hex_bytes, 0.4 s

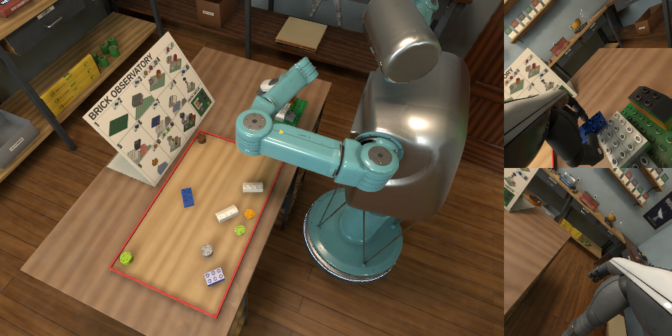R 290 684 1143, 0 100 0, -82 0 57, 96, tips 15 -12 123, 21 106 124, 4 106 125. L 74 818 816, 0 100 0, 88 0 -47, 16, tips 17 -25 107, 17 -67 108, 6 -45 62. Base. Camera 888, 1 83 55, 100 -1 0

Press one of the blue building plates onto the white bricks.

8008008008008008000008008008008008008008008008008DB8618A880080177FFD6800800800800800800800800800800800800
